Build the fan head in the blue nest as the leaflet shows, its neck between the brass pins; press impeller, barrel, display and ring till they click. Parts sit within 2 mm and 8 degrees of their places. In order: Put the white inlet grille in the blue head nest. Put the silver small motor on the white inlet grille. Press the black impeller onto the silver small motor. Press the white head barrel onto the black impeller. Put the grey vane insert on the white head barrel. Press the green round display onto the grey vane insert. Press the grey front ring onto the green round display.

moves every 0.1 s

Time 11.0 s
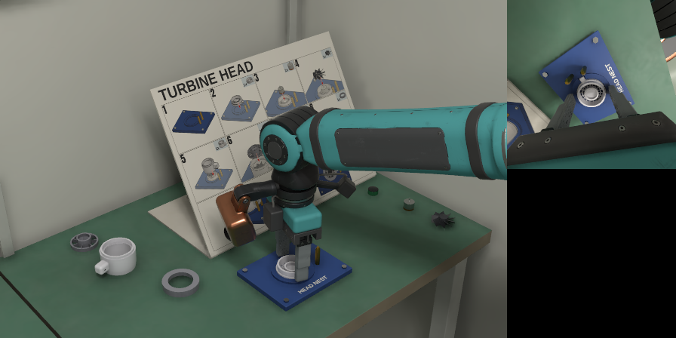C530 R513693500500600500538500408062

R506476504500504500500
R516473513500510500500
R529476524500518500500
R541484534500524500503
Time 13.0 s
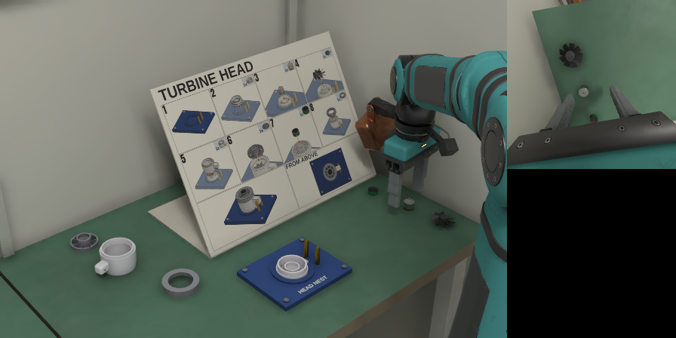C530 R567690547500600500431500428065

R500504500
R500509500
R500512500
R500512500
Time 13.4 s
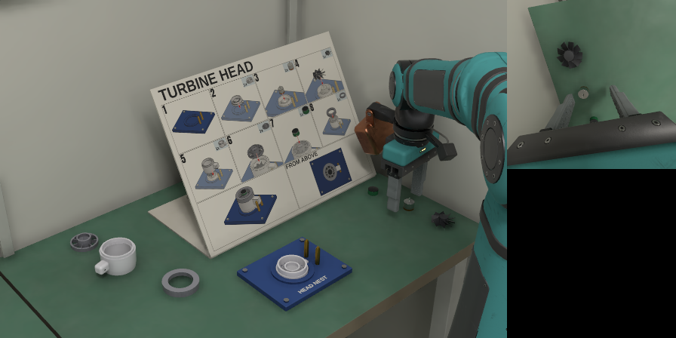C530 R567693547500600500431500428065

R500509500
hold
R501502499
hold
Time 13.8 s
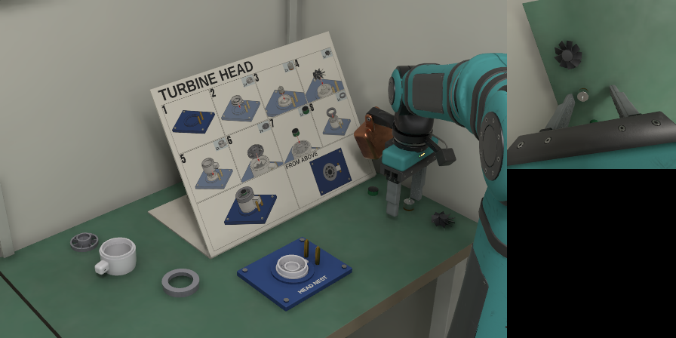C530 R567695547500600500431500428065

R501499499500500500460
R500499499500500500460
R500499499500500500460
R500499499500500500478
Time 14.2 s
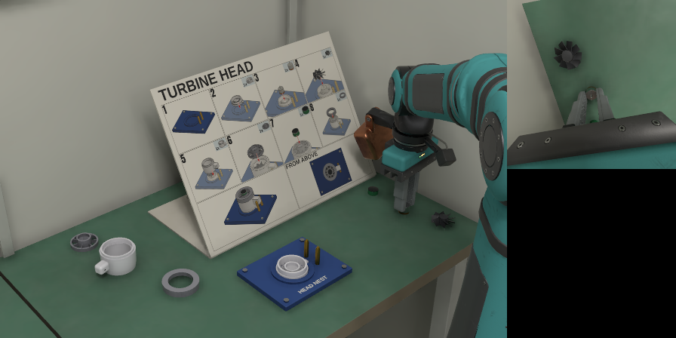C530 R567695547500600500431500428018

hold
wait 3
R501494499
R501488499
R499476498
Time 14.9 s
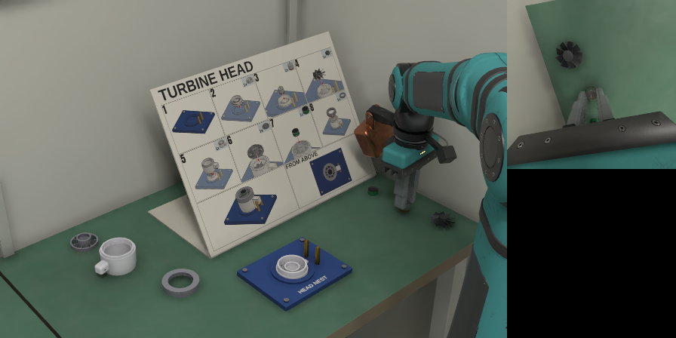C530 R567693547500600500431500428018

R495467495
R484461485
R472462475
R460473464
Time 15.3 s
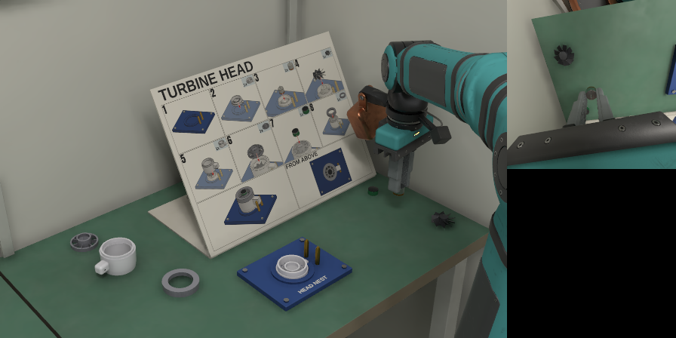C530 R561681542500600501431501428018

R452485458
R448494454
R447499453
R447500453
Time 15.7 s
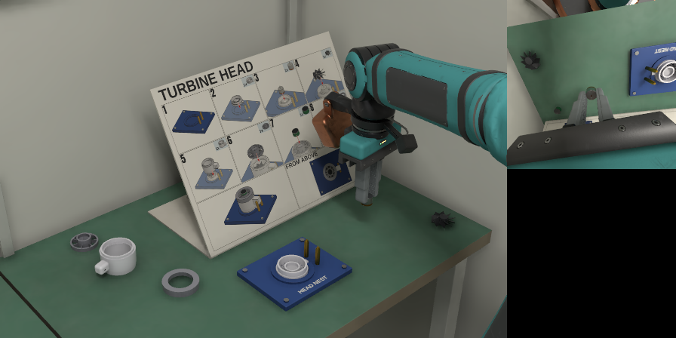C530 R544678527501600501431501428018

R447500453
R447500453
R447500453
R448503454
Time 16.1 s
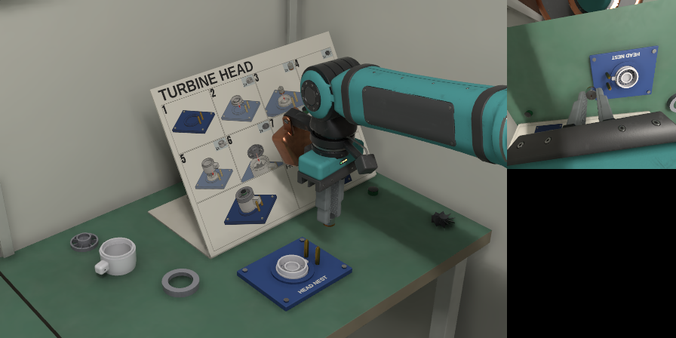C530 R527679512501600501431501428018

R450508456
R461518465
R473526476
R486526488
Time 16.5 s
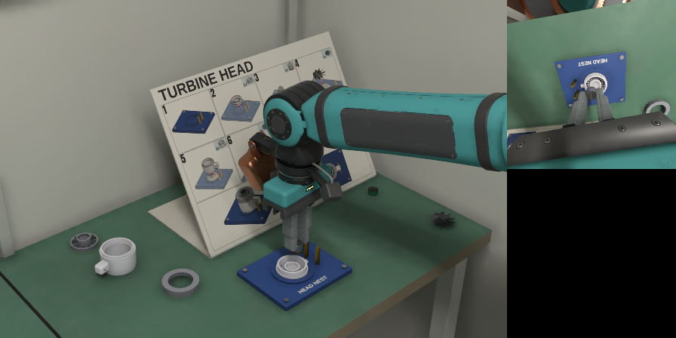C530 R514684501500600501431501428018

R494522495
hold
R500506499
hold
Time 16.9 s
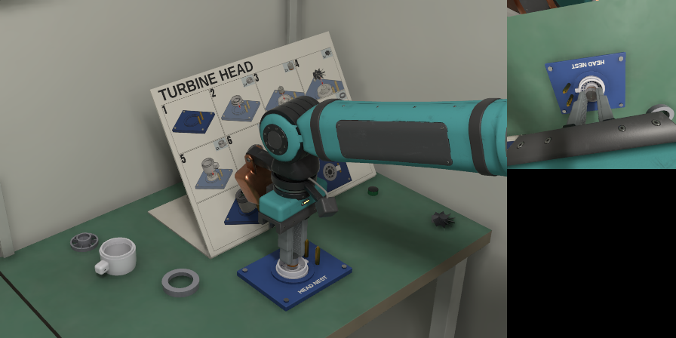C530 R513689500500600500431500428018

hold
hold
R501503499
R501507499
R500509499
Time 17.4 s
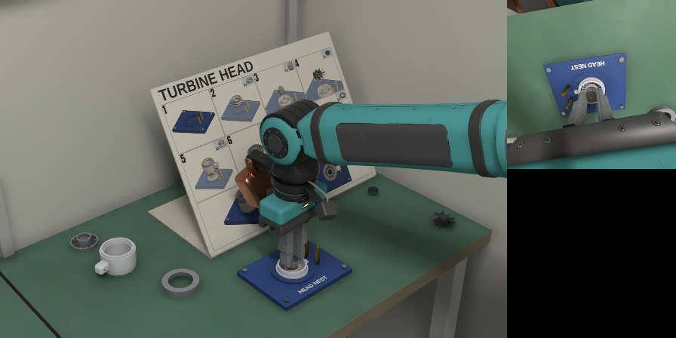C530 R513690500500600500431500428018

R500509500
R500510500
R501512500
hold
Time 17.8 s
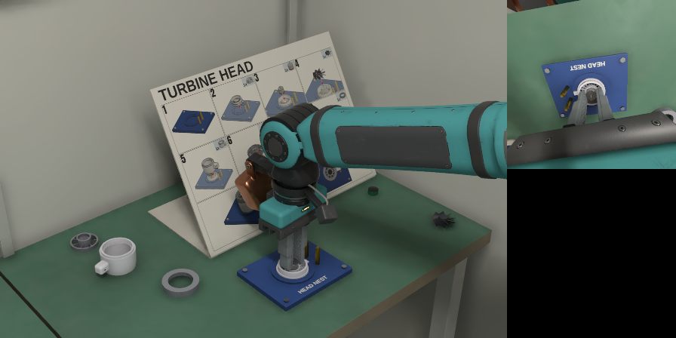C530 R513692500500600501431500428018

R500510500
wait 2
R501504500
R501500500
R501499500
R501498500500500499516
hold
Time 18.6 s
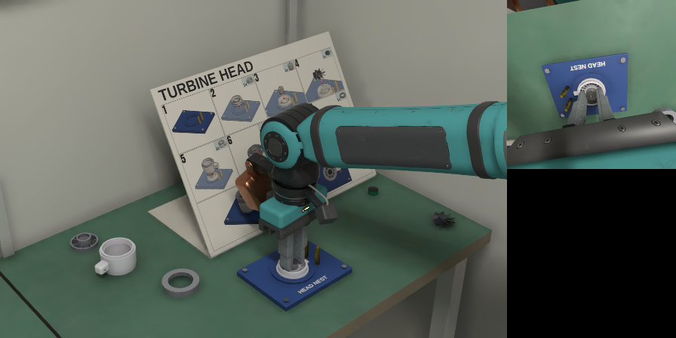C530 R513692500500600500431500428028

hold
hold
R501498499
R501492499
R502484500500500500508
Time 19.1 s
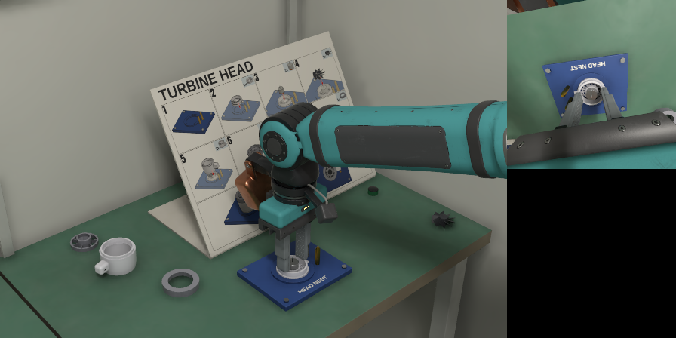C530 R513691500501600500431501428034

R510477505
R521475511499500500520
R537480519
R549488525500500500513
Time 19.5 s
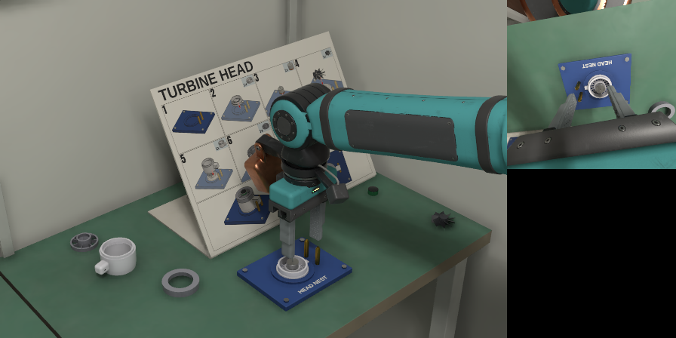C530 R519684503500600500431500428058

R557495528
R559500528501500500510
R559503529
R558505529500500499505
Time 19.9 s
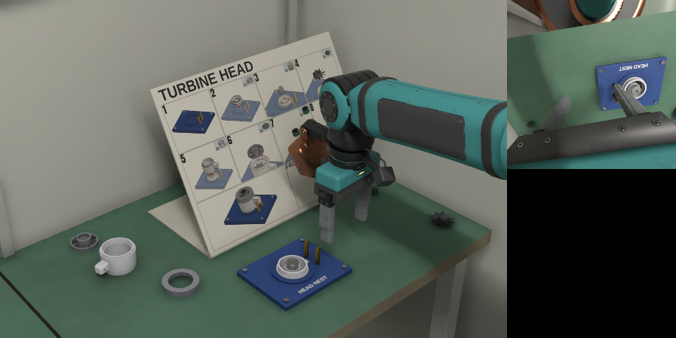C530 R537683513499600500431499428081

R559507530
R560509531
R561511531
R561513531
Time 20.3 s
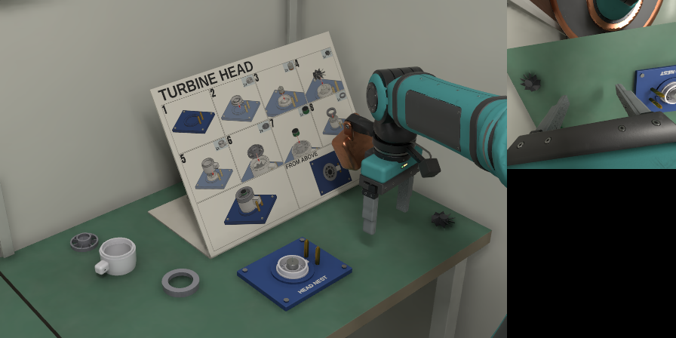C530 R557686523500600499431499428086

R559515530501500499500
R557515529
R549513524
R538510518
